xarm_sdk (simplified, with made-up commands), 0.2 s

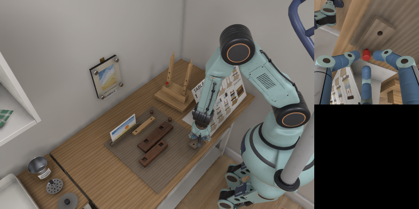R 305 40 843, 4 -26 -97, 95 -29 12, 27, tips 0 -22 146, 18 11 147, -18 10 147. Base. Camera 185 776 1862, 30 -61 -73, -91 -42 -2
arm.set_servo_cartesian([304.6, 39.7, 842.7, 172.9, 13.4, 71.1])
arm.set_gripper_position(160)
arm.move_thumb(0.0, -21.7, 146.4)
arm.move_index(18.4, 11.0, 146.6)
arm.move_middle(-18.3, 10.4, 146.8)
base.move(0.0, 0.0, 0.0)

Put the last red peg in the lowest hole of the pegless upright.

arm.set_servo_cartesian([304.6, 39.7, 834.7, 172.8, 13.3, 71.1])
arm.set_gripper_position(115)
arm.move_thumb(0.0, -17.7, 146.4)
arm.move_index(16.4, 10.0, 145.6)
arm.move_middle(-16.3, 9.4, 145.8)
base.move(-0.2, 0.0, 0.0)
